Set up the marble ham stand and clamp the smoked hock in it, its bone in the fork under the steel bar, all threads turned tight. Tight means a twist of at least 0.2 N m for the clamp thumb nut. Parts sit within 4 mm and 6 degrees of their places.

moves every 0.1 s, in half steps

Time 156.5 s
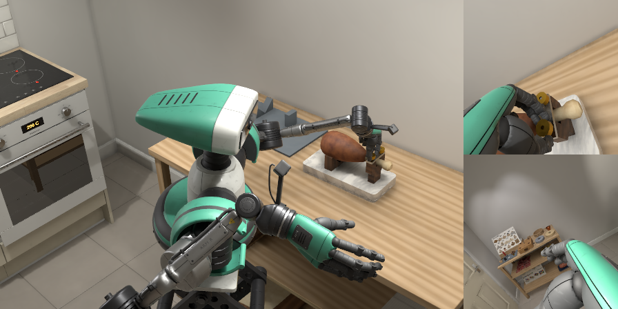C534 R547704460590538522527492404096t515488623i521606624m504606625r487607622l472604602e430736449 L595798668500600500451500413022t515472624i524436626m506434625r490460566l478461559e508780677

L500498500500514500500t502482494i498509496m500508496r500500498l501500498
L498498500500534500500t503471489i498514495m500512494r500500497
L498498500500566500500t502475490m500511495r500500497l501500497
L500498500500592500500t502475491i498514496m499512496r500500497
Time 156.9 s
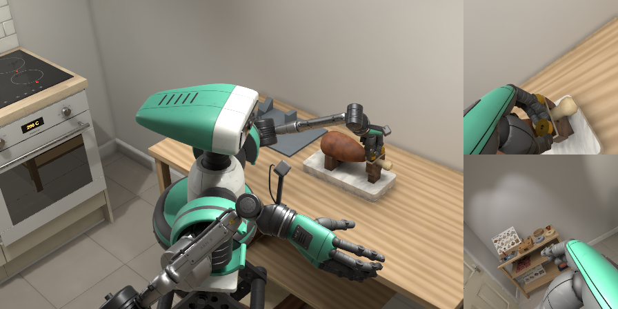C534 R547704460590538522527492404096t515488623i521606624m504606625r487607622l472604602e430736449 L595798668500600500429499429018t516470624i524437625m506436624r490460563l479461557e502777682

L500498500500604500500r500500497l501500498
L500498500500608500500t502478492i497513496m499511496r500500497l500500498
L500498500500608500500t501480493i498511496m500509496r500500497l500500498
L500498500500606498500t501483495i498510497m501507497l500500498
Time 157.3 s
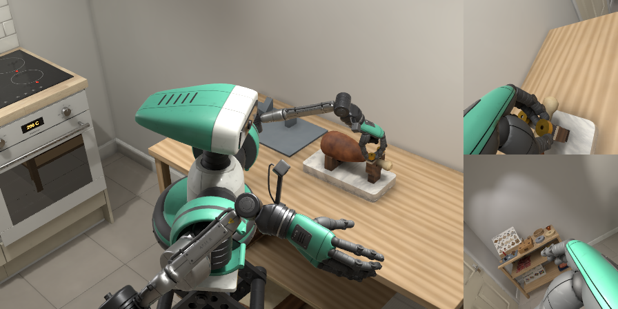C534 R546704461590538522527492404096t515488623i521606624m504606625r487607622l472604602e430736449 L595798668499600500400499501018t515470624i524437625m505436625r490460560l479461554e492771688

L500498502498606498500t500485495i499509497r500499497l500499498e522504494
L502498502498606500500t500486496i499508498m500506498l500499498
L502500500500606500500t500487496
L500500500500606500500r499499499l500499499
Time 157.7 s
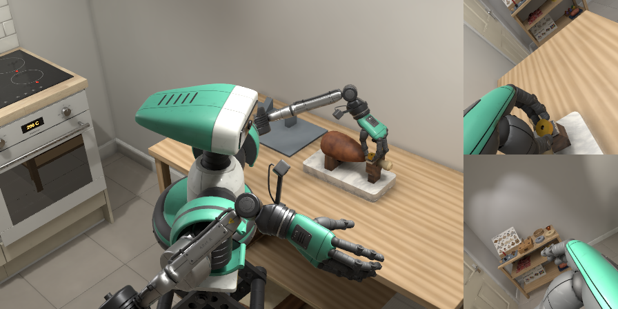C534 R546704461590538522527492404096t515488623i521606624m504606625r487607622l472604602e430736449 L595798668499600500424499565019t515471624i524437625m506436625r490459557l479460552e501771685

L500500500500606500500l500499499
L500500500500600500500t500490497i499506498m500504498
L500500498500564500500t500497499i500502499m500501499r501500500
L500500498502524502500t500501500i500499500m500499500l500501501
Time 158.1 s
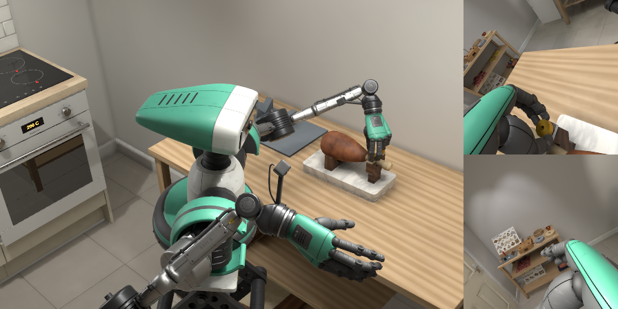C534 R547704461590538522527492404096t515488623i521606624m504606625r487607622l472604602e430736449 L595798668501600499490501600020t515472624i524437625m506436625r490459556l478459551e518769677

L498500500502506502500i500498500m500498500
L498498502500496500500t500501500i500498500m500498500
L500498502500460500500t500502500i500498500m500498500
L500498500502422500500t500504500i500496500m500497500
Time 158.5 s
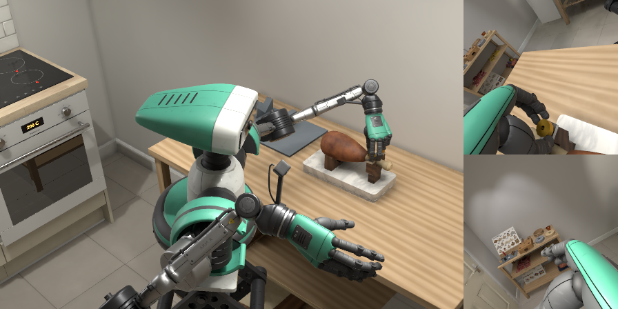C534 R546704461590538522527492404096t515488623i521606624m504606625r487607622l472604602e430736449 L595798668500600500487500599024t515473624i524435625m506434625r491459557l478460552e516770678

L498496500500404500500t500503500m500498500r500501501
L498494500500402500500i500497500r499500503l501501502
L500496498500402498500m500499500r499501504l501502503e420488533
L500498498500402498500r499499505l501501505
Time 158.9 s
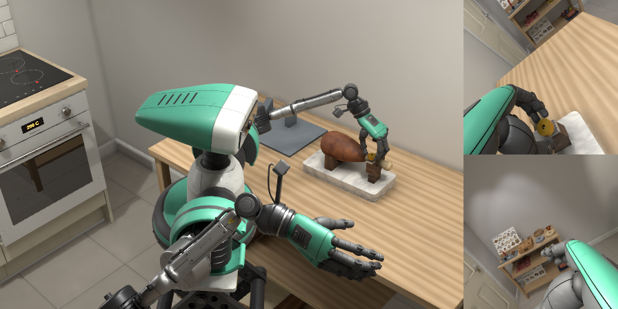C534 R546703461590538522527492404096t515488623i521606624m504606625r487607622l472604602e430736449 L595797668499600501420499560030t515476624i524431625m506431625r490459559l479461554e497770687

L500498498498404498500r500500505
L502500498498404498500i499500500r500500504l500500503e476490508
L502502498500402500500r500501503
L500502498500402500500r500500502l500500502
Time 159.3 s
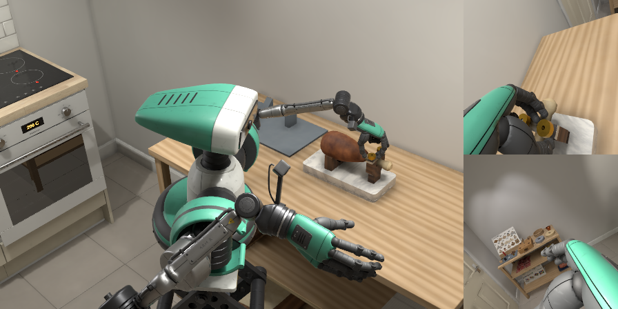C534 R546704461590538522527492404096t515488623i521606624m504606625r487607622l472604602e430736449 L595798668499600500400499491031t515476624i524430625m506431625r490460565l478461558e491767689

L500502500500402500500r500500501
L500502502500408500500
L500500500500442500500
L500500498500478500500
